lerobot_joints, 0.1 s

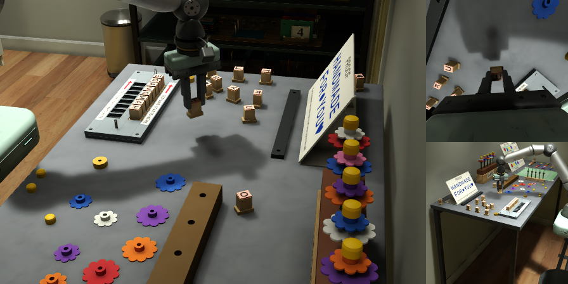R joints 14 35 35 82 -21 69 -108, 606 93 90, 0 0 -100, -74 -67 0, 23. Torso joints 539. Base. Camera 925 -948 668, -22 82 -53, 97 24 -3
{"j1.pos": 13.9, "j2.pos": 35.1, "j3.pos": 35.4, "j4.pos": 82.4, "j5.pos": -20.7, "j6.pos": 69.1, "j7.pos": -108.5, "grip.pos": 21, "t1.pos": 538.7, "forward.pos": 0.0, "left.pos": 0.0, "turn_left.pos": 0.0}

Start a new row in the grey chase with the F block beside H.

{"j1.pos": 11.5, "j2.pos": 30.0, "j3.pos": 30.5, "j4.pos": 87.3, "j5.pos": -15.9, "j6.pos": 67.1, "j7.pos": -85.4, "grip.pos": 0, "t1.pos": 538.7, "forward.pos": 0.0, "left.pos": 0.0, "turn_left.pos": 0.0}
